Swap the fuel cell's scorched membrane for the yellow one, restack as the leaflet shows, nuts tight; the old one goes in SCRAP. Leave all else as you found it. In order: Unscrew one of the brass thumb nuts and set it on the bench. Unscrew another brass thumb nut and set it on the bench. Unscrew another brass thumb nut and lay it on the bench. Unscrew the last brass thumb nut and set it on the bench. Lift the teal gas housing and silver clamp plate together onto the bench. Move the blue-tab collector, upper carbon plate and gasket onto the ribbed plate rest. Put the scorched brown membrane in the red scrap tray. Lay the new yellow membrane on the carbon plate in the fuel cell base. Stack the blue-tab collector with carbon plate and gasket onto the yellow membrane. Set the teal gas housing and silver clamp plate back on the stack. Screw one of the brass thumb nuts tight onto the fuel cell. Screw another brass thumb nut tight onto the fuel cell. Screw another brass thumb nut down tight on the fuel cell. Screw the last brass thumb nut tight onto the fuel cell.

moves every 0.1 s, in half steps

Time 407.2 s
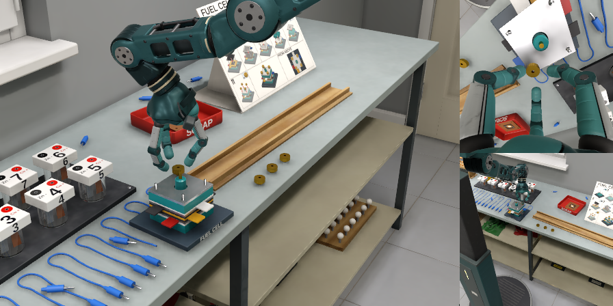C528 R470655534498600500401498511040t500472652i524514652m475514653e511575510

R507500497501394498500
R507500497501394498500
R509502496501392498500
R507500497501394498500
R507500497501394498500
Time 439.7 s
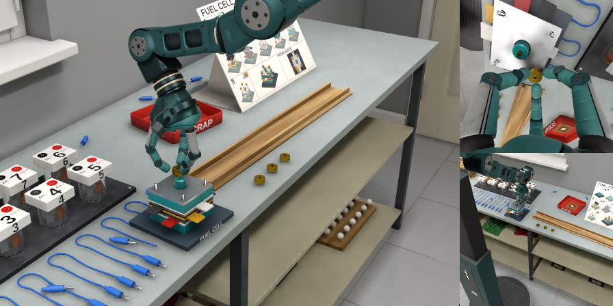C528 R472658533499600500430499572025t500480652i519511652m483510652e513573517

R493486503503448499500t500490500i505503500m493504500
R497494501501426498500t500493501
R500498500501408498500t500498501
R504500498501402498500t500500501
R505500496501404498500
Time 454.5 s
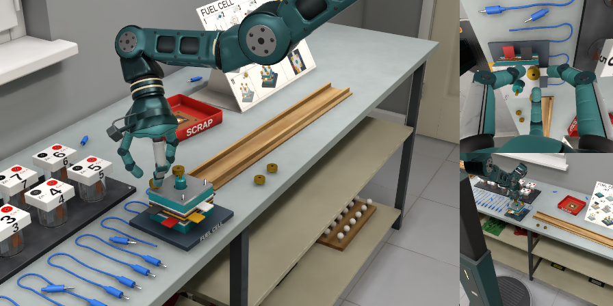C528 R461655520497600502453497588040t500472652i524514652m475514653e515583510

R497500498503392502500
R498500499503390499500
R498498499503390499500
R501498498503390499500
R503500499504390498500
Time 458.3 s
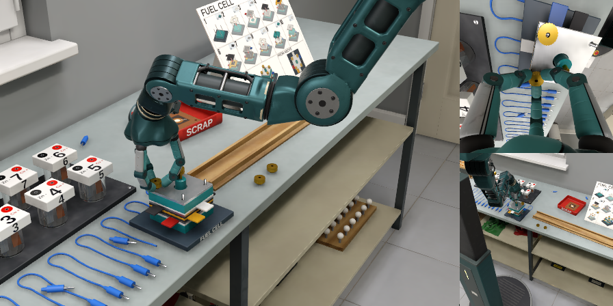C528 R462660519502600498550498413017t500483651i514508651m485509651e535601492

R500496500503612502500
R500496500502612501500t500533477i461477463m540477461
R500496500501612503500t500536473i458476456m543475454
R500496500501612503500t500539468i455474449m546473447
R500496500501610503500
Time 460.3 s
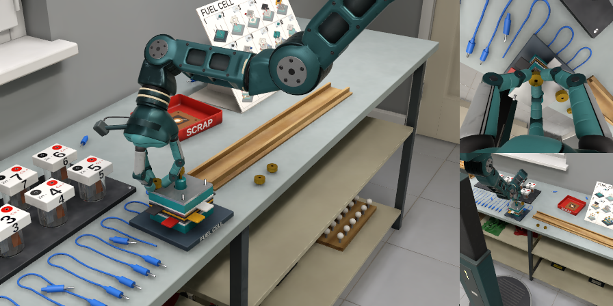C528 R462660519502600500552499586017t500483650i514508650m485508651e530596506

R503496499502612504500
R503496499502612504500
R503494499503608502500
R500494500503594502500
R500494500503572502500
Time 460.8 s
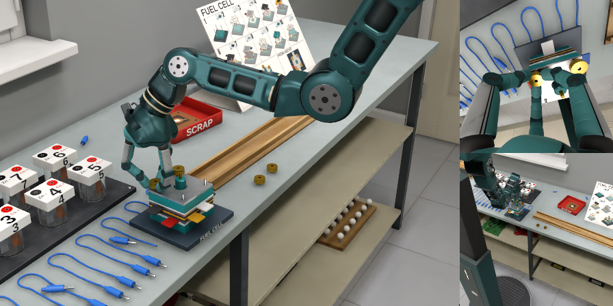C528 R462660520502600499600498503017t500483650i514508651m485508651e541603497

R500494500503540502500
hold
Rt500537472i457475453m544474450
R500494500t500533477i460478462m541476458
Rt500528482i465480470m537478467
Rm537478466
R500492500
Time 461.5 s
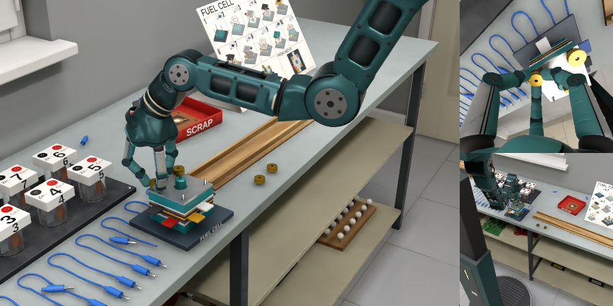C528 R462660519501600500599499486017t500483651i514508651m485508651e542604496

R500490500
Rt500531480i462479466m539477463
Rt500535476i459477459m542475456
Rt500538471i456475452m544474449
Rt500539469i455475449m545473446
Rt500530481i464479468m537478466
Rt500509496i487493493m513492493
Rt500499500i500500501m500500501
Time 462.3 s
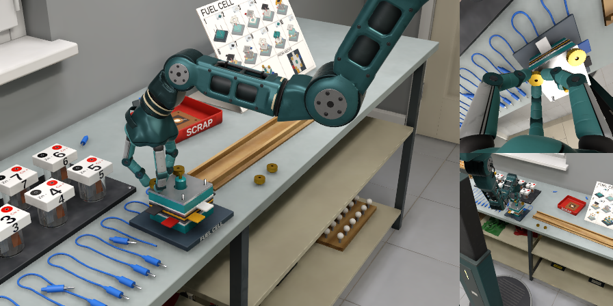C528 R462659519501600500599499486018t500483651i514508651m485509651e542604495

Rt500499500i501500500m499500500
R500492500t500498499i501500499m499500499
R501488498500494500500t500498500i501500499m500500499
R501484498500484500500t500493500i506503499m495503499
R503488499498462499500t500493501i508505500m493504500
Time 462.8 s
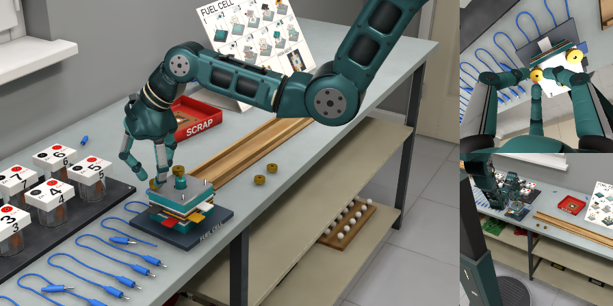C528 R462656519500600500600500491025t500479651i518510651m482510652e542604496

R502490501498440499500t500494502i507504501
R503494502501416498500t500496501m496502501
R502498501501398498500
R499500502498392499500
R499500502498390499500
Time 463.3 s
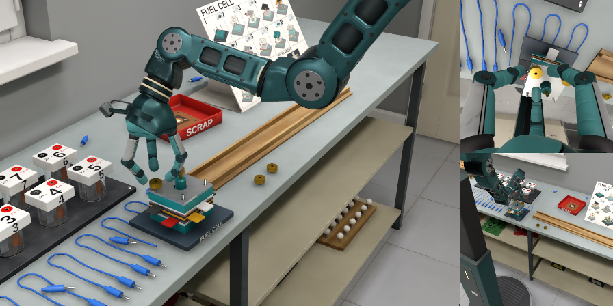C528 R462655520501600501568498574040t500472652i524514652m476514652e535599503

R497500501499390502500
R497500501499390502500
R497500501502390501500
R497498501502390501500
R494498501502392501500
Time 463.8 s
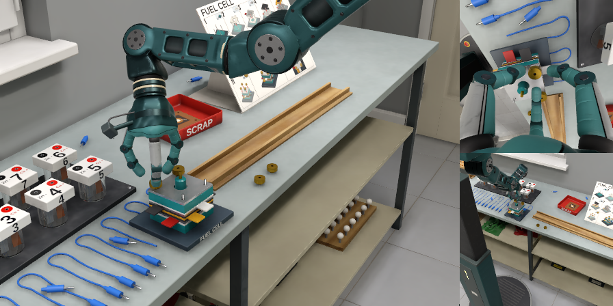C528 R462655520498600502471498596040t500471652i524514652m476514652e519586509

R494500501503390502500
R496500500503390502500
R498498499503390499500
R499498497503390499500
R499500497503390499500
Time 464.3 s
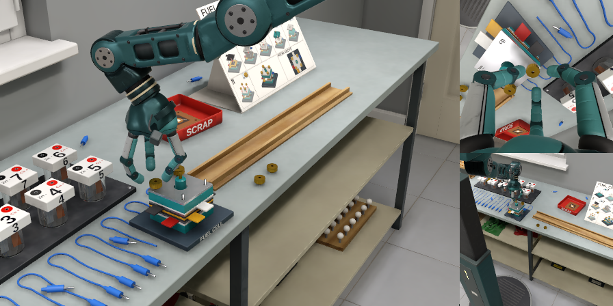C528 R461655520495600501403495522040t500471652i524514652m476514652e506573506

R501500498504392498500
R503500499504392498500
R506500499502390497500
R506500499502390497500
R504500498502392497500
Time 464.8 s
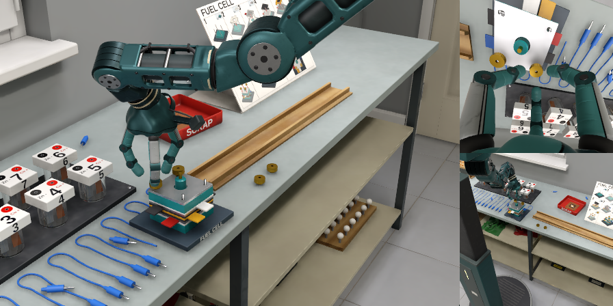C528 R462654520498600499431498427040t500471652i524514652m476514652e513585496

R506500499502392497500
R506500499501390498500
R504502498500390500500
R503502499500390500500
R502500501500392500500
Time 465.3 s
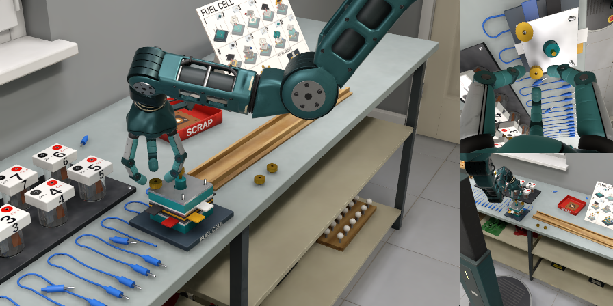C528 R462655519501600499528498404040t500471652i524514652m476514652e530599492

R502500501500390500500
R500500500502394501500
R501500503502412501500
R501500503500434500500
R500500500499464502500
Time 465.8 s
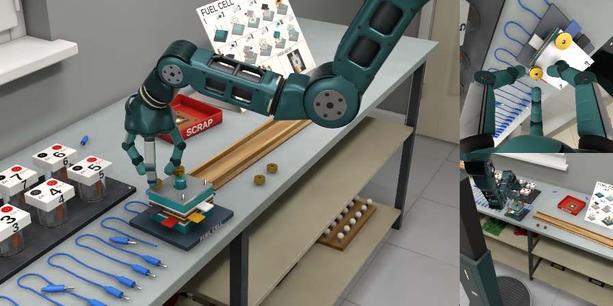C528 R462654520501600500589499454040t500471652i524514652m476514652e540603494

hold
R500500500500498500500
hold
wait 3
R500502500
R502506501
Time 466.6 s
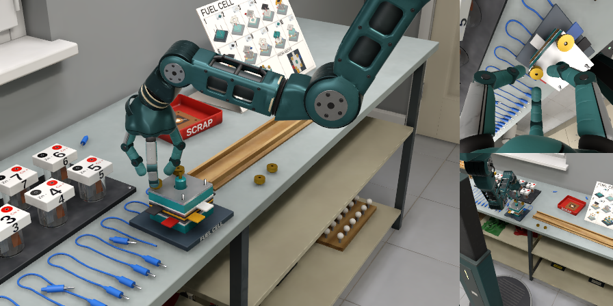C528 R462655519501600500590499456040t500471652i524514652m476514652e541604494

hold
hold
hold
R500514500t500503500i497498500m503498500
R498528499t500509500i492495500m508495500
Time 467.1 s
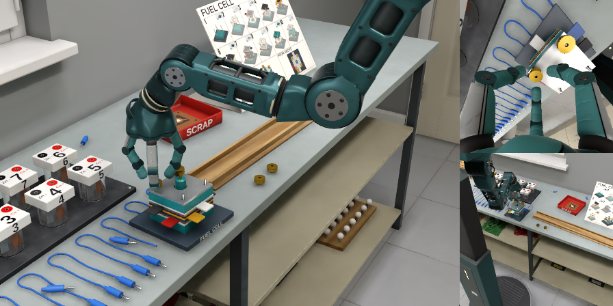C528 R462657520501600500590499456037t500473652i523513652m477513653e541604494

R498520499t500511500i490494500m510494500
R500506500500506500500t500504499i494496498m506496498
R500500500500530500500t500519491i476486485m525486485
R500500500500556500500t500533477i460477463m540477463
R500498500500582500500t500541467i454473447m547473446
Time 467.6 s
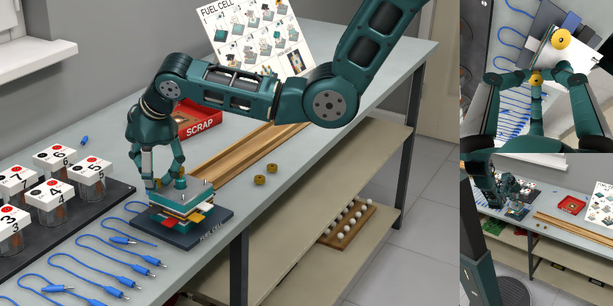C528 R462659519501600499572499431017t500483650i514508651m485509651e540603493

R500498500500600500500i455474449
R501498498500610500500t500538469
R500498500502612501500m545474448
R498496499502612501500
R498496499501612503500
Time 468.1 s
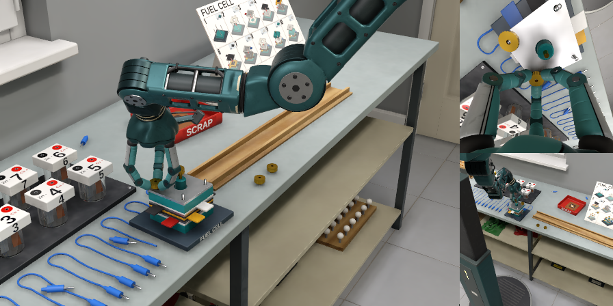C528 R462660519500600499489499401017t500484650i514508650m485508651e525595492

R498496499501612503500
R500496500501610503500
R500496500500610504500
R500496500497612505500
R499496502497612505500
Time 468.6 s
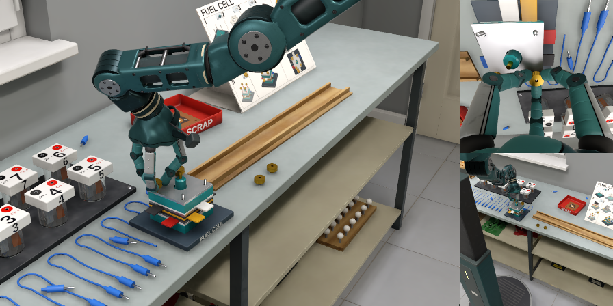C528 R462660519495600500404496471017t500484650i514508650m485509651e510581499

R499496502496610502500
R499496502496610502500
R499496502496612502500
R499496502496612502500
R499496502494610501500
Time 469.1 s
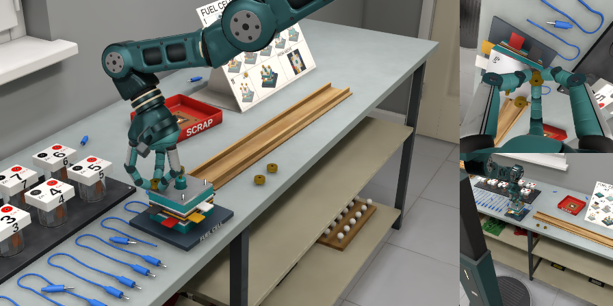C528 R462660519496600502427496568017t500484650i514508651m485509651e508576508

R499496502496610500500
R499496502496610500500
R499496502497612501500
R499496502498612499500
R501496503498612499500
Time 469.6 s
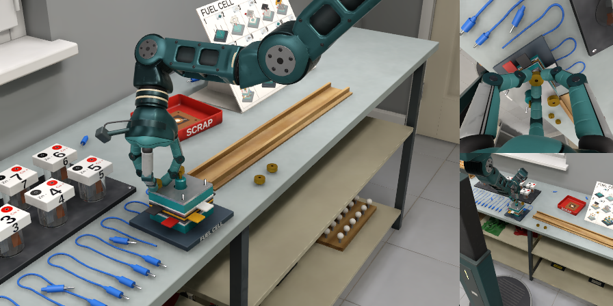C528 R462660519501600501523499597017t500484650i514508650m485508651e523590508

R502496501500610500500
R503498499502612501500i456475450m545473446
R502496501502612504500
R502496501501612503500
R502496501501608503500
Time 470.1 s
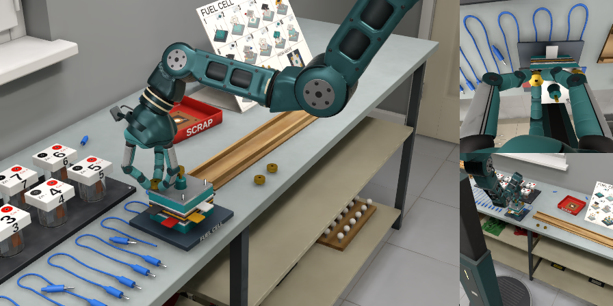C528 R462660520502600500596498528017t500483650i514508650m485509651e538602500

R500496500501592503500
R500496500502570501500
R500496500502540501500
hold
hold
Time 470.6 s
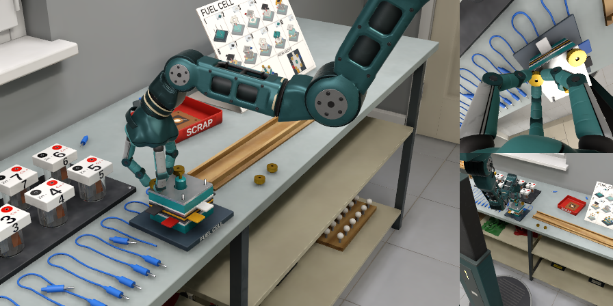C528 R462660520501600500599499485017t500484650i514508650m485509651e542604495

R500496500500500500500
hold
Rt500531479i462478465m539477463
Rt500511494i485491491m516490491
Rt500499500i500500501m500500501
R500496500t500499500i501500500m499500500
R500496500t500499499i501500499m499501499
R500490500500494500500t500499500i501500499m499500499
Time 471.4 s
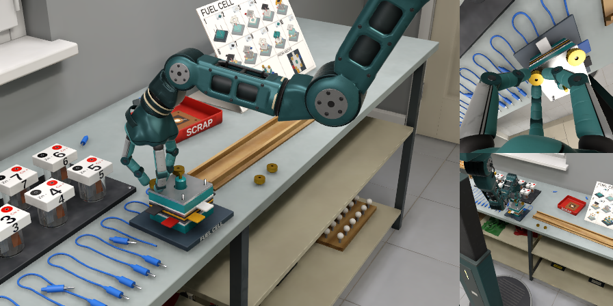C528 R462659520501600500599499485023t500481650i517510652m483510652e542604496

R501482498500484500500t500494500i505503499m495503499
R501482498500464500500t500491501i508505500m492504500
R503488499499442497500t500493502i507504501m494504501
R502494501499418497500
R501500503498400499500t500498501i502501501
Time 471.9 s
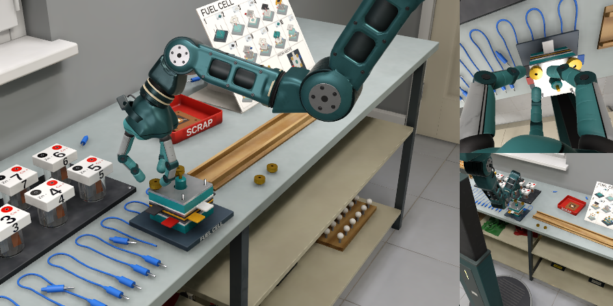C528 R463655519502600501596498529039t500472652i524514652m476514652e539602499

R499500502499392502500
R497500501499390502500
R497500501500392500500
R499498502500392500500
R497500501501390503500
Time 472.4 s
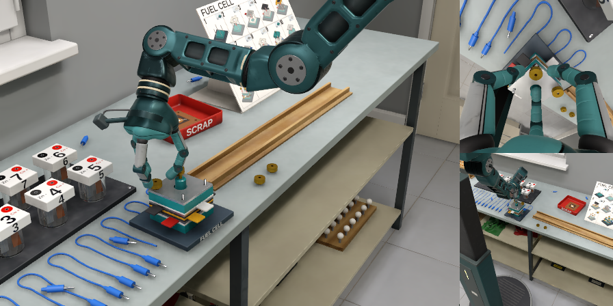C528 R462655520500600502534498594041t500471652i525514652m476514652e526593507

R494500501501390503500
R494498501502392501500
R494498501503390502500
R497500501504390500500
R499500497503390499500
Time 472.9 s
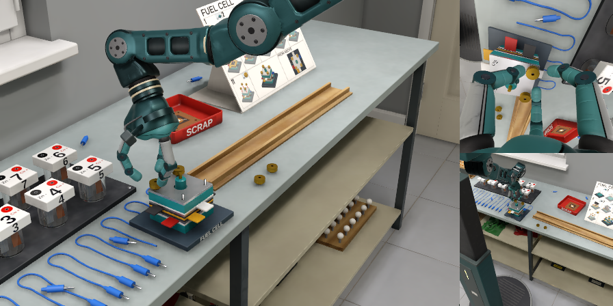C528 R461655520496600502428496570041t500471652i525514652m476514652e509576509

R499498497503390499500
R501498498503390499500
R501500498504392498500
R503502499504392498500
R503500499504390498500
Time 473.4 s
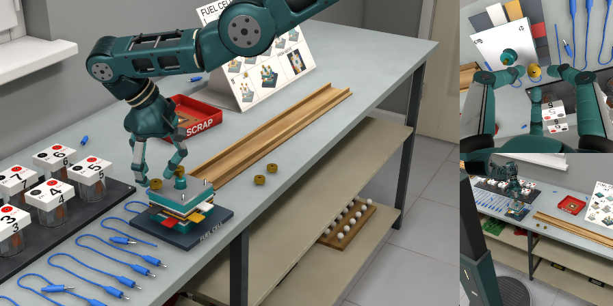C528 R461655520496600500401496483041t500471652i525514652m476514652e508578500

R506500499502390497500
R507500497502392497500
R506502499502390497500
R504500498501390498500
R503500499501392498500
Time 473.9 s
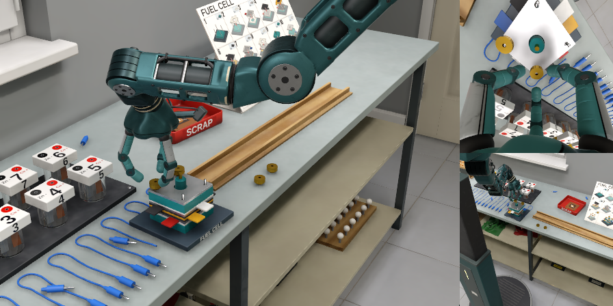C528 R462655519499600499465499406041t500471652i525514652m476514652e523594493

R503500499500392500500
R503500499500390500500
R502500501500390500500
R502502501500392500500
R501500503500408500500
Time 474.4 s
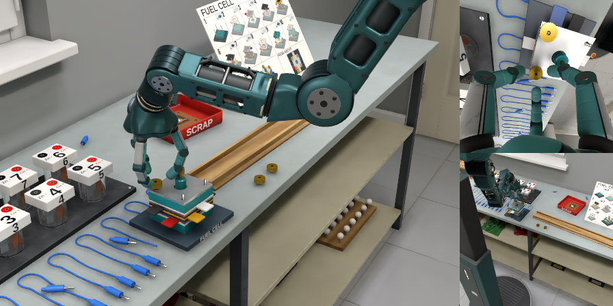C528 R462655519501600499563498422041t500471652i525514652m476514652e538603493

R499500502501430503500
R500500500501462503500
R502500501500488500500
hold
hold
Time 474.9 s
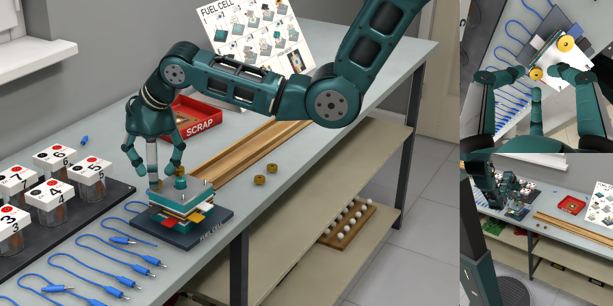C528 R462655520501600500590499456041t500471652i525514652m476514652e541604494

R500516500t500502500i498499500m502499500
R500528500t500508500i494496500m507496500
R500522500t500511500i490494500m510494500
R500508500500506500500t500506500i495497500m504498500
R500500500500528500500t500511495i485491492m516491492
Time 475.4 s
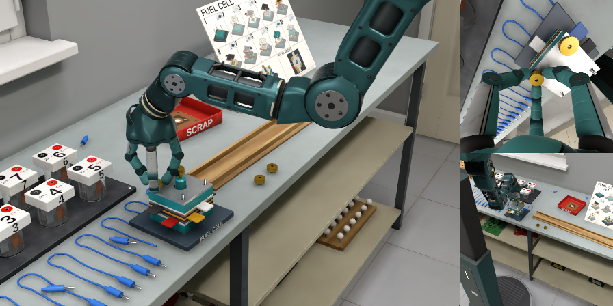C528 R462659520501600500589499454024t500480652i517510652m482510653e541604494

R500498500500554500500t500525485i469482477m532481476
R500500500500582500500t500531479i463479468m539478466
R500498500500602500500
R501498498500612500500t500530479i463478465m540477463
R501498498502612501500t500534475i459476459m542476457
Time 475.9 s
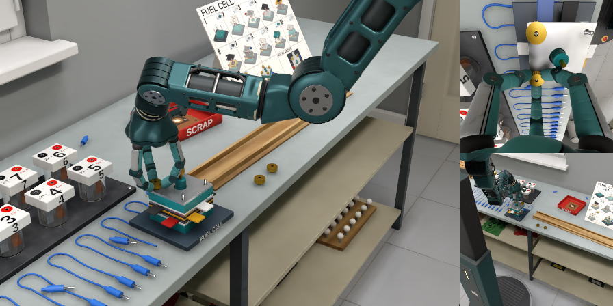C528 R462660520501600498540498408017t500484650i515508650m485509651e532600492

R499498497502612501500t500537471i456475452m545474450
R498498499501612503500t500538469i456475450m545474448
R498496499501610503500
R498496499500612504500
R498496499498610503500
